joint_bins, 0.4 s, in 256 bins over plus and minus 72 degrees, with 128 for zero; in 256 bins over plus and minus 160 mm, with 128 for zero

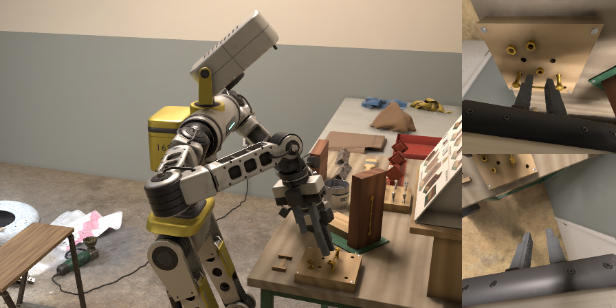R joints 69 85 -53 123 87 -90 141, 385 -360 1053, 30 0 -95, 93 -24 29, 24. L joints 50 -13 -69 82 24 -95 -125, 421 -161 892, 39 -14 -91, 34 94 0, 21. Torso joints 427. Base. Camera 477 -1584 1667, -21 92 -33, 97 22 0

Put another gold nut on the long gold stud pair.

128 128 128 128 128 128 128 56 127 129 127 127 128 131 126 49 128 128 128 128
